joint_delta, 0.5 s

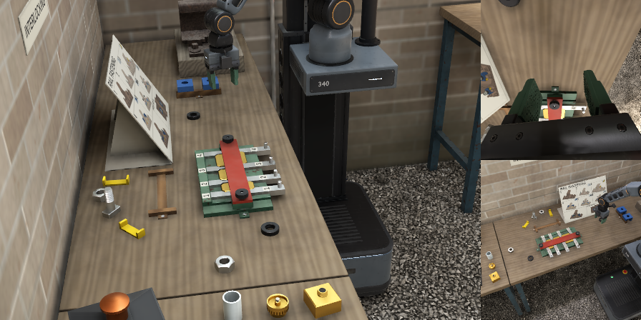R joints 66 24 115 1 41 99, 226 -373 155, 1 1 -100, -24 97 1, 60. Torso joints 541. Base. Camera 1994 -501 874, -87 8 -49, 12 99 -4

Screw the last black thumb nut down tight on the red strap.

R561454536495513443500 B500500500
